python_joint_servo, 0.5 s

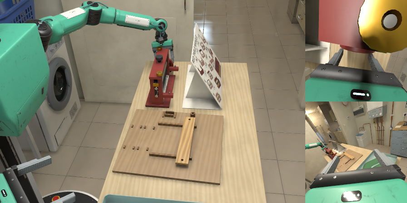R joints -6 46 51 125 -68 74 -21, 430 -426 446, 69 71 -16, 70 -70 -11, 110. L joints 59 76 -79 57 -69 69 -119, 517 730 74, 13 -23 -96, -99 2 -14, 78. Torso joints 715. Base. Camera 737 -846 984, -15 79 -60, 99 14 -7
right.servo_j([-0.105, 0.808, 0.887, 2.190, -1.188, 1.295, -0.366])
right.gripper.move(0.110)
left.servo_j([1.037, 1.330, -1.386, 0.986, -1.196, 1.198, -2.082])
left.gripper.move(0.078)
torso.move(0.715)
base.move(0.000, 0.000, 0.000)

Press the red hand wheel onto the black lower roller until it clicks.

right.servo_j([-0.105, 0.807, 0.887, 2.189, -1.187, 1.296, -0.367])
left.servo_j([1.034, 1.344, -1.387, 1.038, -1.206, 1.183, -2.045])
